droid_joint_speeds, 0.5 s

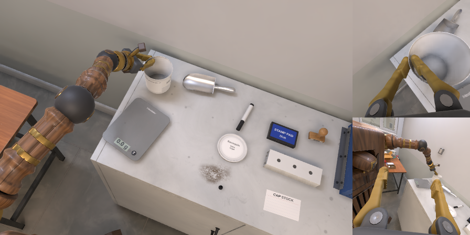R joints 144 20 9 102 -124 89 -135, 407 -94 372, -32 95 -7, 95 32 2, 100. L joints 107 23 -42 64 120 -40 74, 621 638 124, 79 19 -59, 24 -97 0, 2. Torso joints 481. Camera 363 -16 1064, 24 38 -89, 91 -40 8

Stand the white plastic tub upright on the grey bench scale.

[0.00, 0.00, 0.00, 0.00, 0.00, 0.00, 0.00, 0.00, 0.35, -0.35, -0.08, 1.02, 0.38, -0.39, -0.65, 1.00, 0.001]
